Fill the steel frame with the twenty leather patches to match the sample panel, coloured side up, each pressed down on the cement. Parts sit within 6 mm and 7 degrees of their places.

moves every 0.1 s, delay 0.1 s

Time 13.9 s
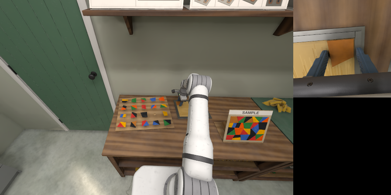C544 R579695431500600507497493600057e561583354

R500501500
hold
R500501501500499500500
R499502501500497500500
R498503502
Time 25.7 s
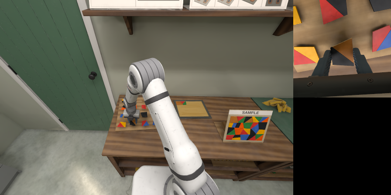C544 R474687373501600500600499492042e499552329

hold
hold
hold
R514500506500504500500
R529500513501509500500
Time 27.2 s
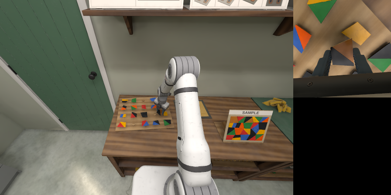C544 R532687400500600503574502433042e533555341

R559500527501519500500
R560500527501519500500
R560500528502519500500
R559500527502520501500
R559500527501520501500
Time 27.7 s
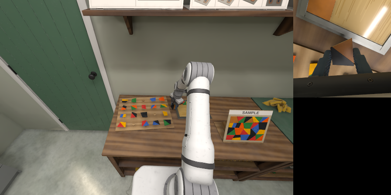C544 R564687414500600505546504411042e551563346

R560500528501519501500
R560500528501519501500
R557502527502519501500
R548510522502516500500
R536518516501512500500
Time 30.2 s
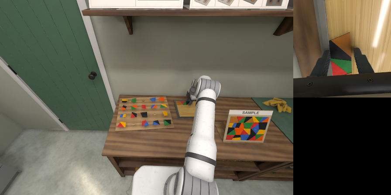C544 R599692431500600507506507400050e571588352

R452486492498498500500
R445496490498498500500
R442499490498498500500
R442499491498498500500
R442500491498498500500
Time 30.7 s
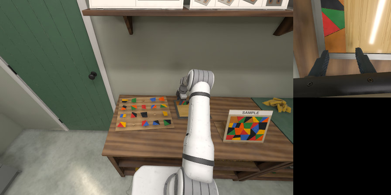C544 R572687427500600504509504401051e558575351

R442500490498498500500
R442500490498498500500
R448501491498498500500
R458506493
R473507495498499501500
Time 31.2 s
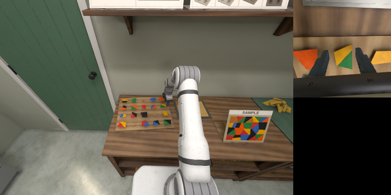C544 R543688422501600501513501401051e542570351

R488504498
R498501500
hold
hold
hold
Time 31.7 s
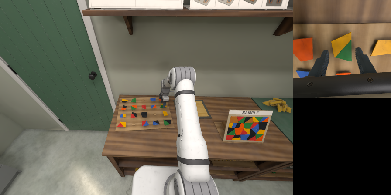C544 R538689421500600500513500401051e538571351

R500507500
R500514499501500500485
R500512499
hold
hold
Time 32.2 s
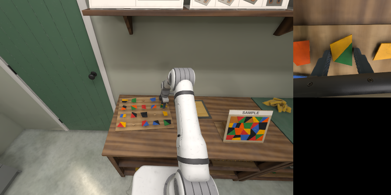C544 R538693421500600500513500401041e538573352

R500497500
R500488500
R500479500500500500496
R500482500
hold
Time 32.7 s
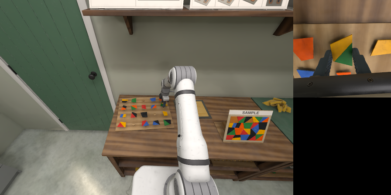C544 R538688421500600501513501401039e538570351

hold
hold
R510499502500489499500
R522499503500476499500
R534500505501463500500
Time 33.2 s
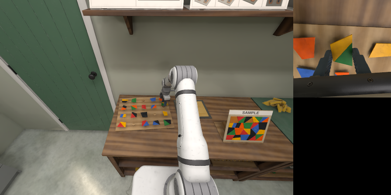C544 R541687422501600500524500403039e539569351

R541500506501454500500
R545500507501450499500
R545500507502449499500
R545500506502448499500
R545499506501448498500
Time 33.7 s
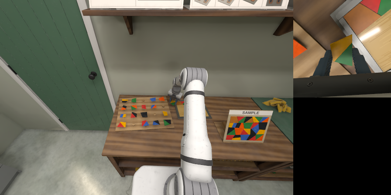C544 R563687425500600503589501454039e550572351

R545500506501448498500
R545500507502448498500
R546500507502449497500
R545500506502449497500
R545500506502448497500
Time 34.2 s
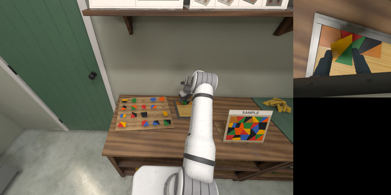C544 R587687428500600505590498544039e563578351

R545500507502448497500
R545500507502449496500
R543502506501450496500
R536510505501458497500
R527518504501468498500
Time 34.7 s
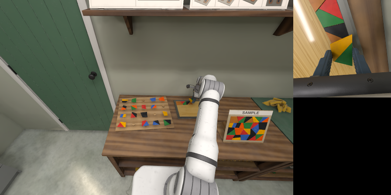C544 R610688431500600507519493598039e576588351

R515519502501482498500
R505514501
R500507500
R500504500
hold
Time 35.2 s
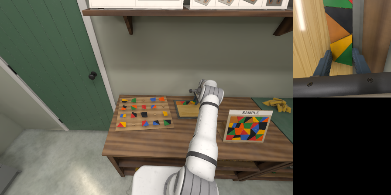C544 R616695432500600507497493600039e580598352

hold
hold
R500501499500499500510
R500501499500499500505
hold
R500501499
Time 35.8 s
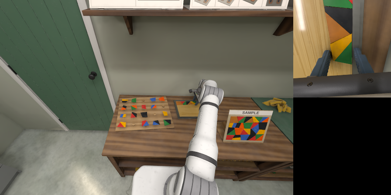C544 R616695432500600507496493600046e580598352

R500501501
R499502501501498500500
R498502503501497500500
R496502504
R495502505
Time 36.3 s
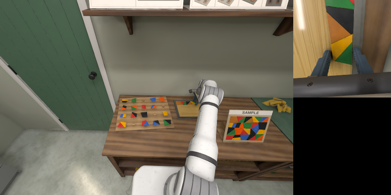C544 R616695433500600507494493600045e580598352

hold
R498500499
R499496495
R492488493500500500504
R479478494
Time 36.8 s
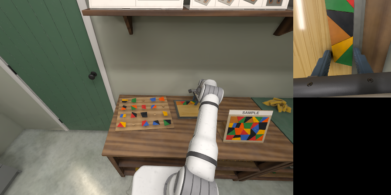C544 R614694432500600507493493600044e579597352

R461477495499499500500
R446486493
R438495491499499500500
R436499491498498500500
R435499491
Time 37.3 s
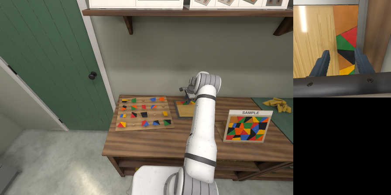C544 R589687428501600506492494599048e568580351

R435500491498498500500
R436499491
R436500491498499500500
R436500492498499500500
R435500491498498501500
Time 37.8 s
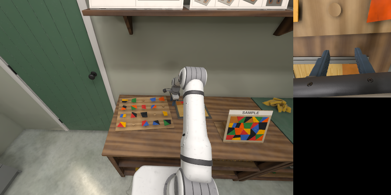C544 R555687424501600503489497599048e549571351

R436499491498498501500
R436499491
R442502492499499500500
R453507493499499500500
R470508496499499500500
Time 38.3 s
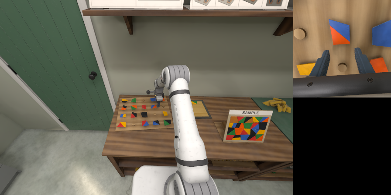C544 R523688420501600501486499599048e531568350

R487504498
hold
hold
hold
hold
R500507500
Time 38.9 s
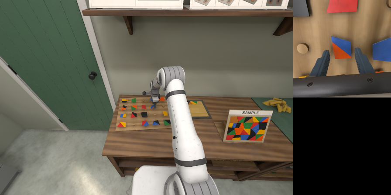C544 R517689419501600500486500599048e526570350

R500514500500500501485
R500512500
R501504500500500500500
hold
hold
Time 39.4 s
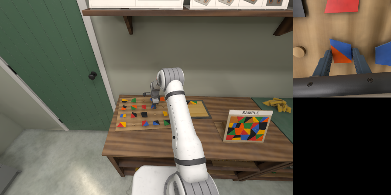C544 R517693419500600500486500599037e526572351

hold
R500497500500500500496
R500487500
R500478500
R500482500
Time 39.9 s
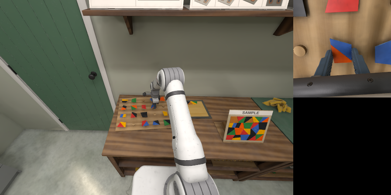C544 R518691419500600500486500599036e526571351

hold
hold
hold
R514500501
R531500504501501500500
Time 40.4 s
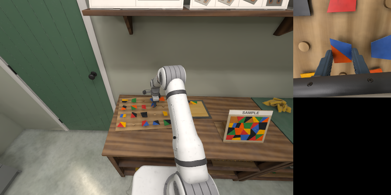C544 R518687419500600500486500599036e526569349

R549500506501502500500
R559499507501502500500
R563500508502502500500
R564500508
R564500508502502500500
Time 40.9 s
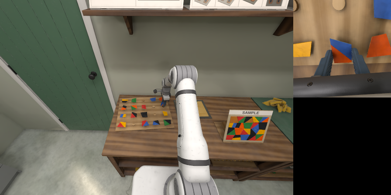C544 R543687422500600502488498599036e540569350

R565499508
R565500508501502500500
R564500508502502499500
R564500508502502499500
R564500508
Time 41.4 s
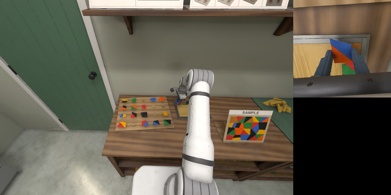C544 R577687426500600504492496600036e559575351

R564500509501502500500
R564500509502502500500
R564500508502502500500
R563502507502502500500
R553510506
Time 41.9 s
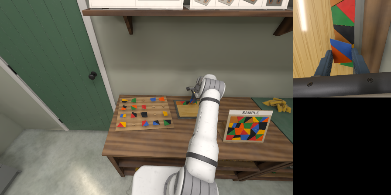C544 R611687430500600507495493600036e577588350

R539519505
R520520503
R507514501
R501507500
R500503500501501500500
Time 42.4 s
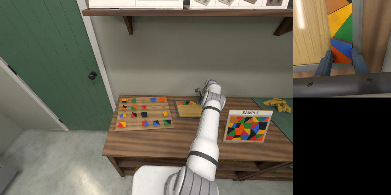C544 R628694432500600508496492600036e586608350

hold
R499501500
hold
hold
R499501500500500500510
R499501500500500500504
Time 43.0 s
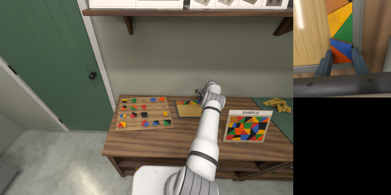C544 R628695432500600508497492600036e586608350

hold
hold
hold
hold
R500502502500499500500
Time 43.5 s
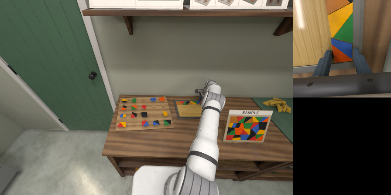C544 R628695432500600508497492600041e586608350

R500502505500497500500
R500502506501497500500
hold
R500500500
R501497496
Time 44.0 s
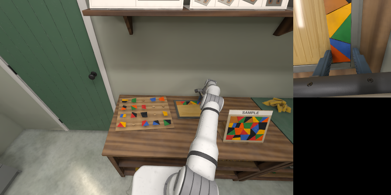C544 R628695434500600508494492600041e586611351

R493488493500500500504
R479477491
R461476491
R447486488499501500500
R439496486
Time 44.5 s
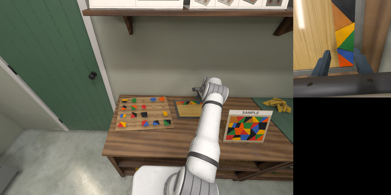C544 R617687430500600508494492599044e582593350

R436499485
R436499485499501500500
R436499486
R436500486498501501500
R436500485
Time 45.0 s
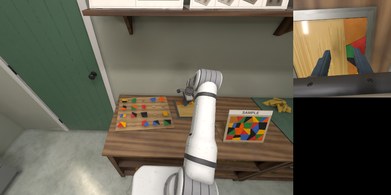C544 R583687422501600507496493600044e564573348

R436500485
R436499486499500500500
R436500486498501500500
R437500486
R437500486
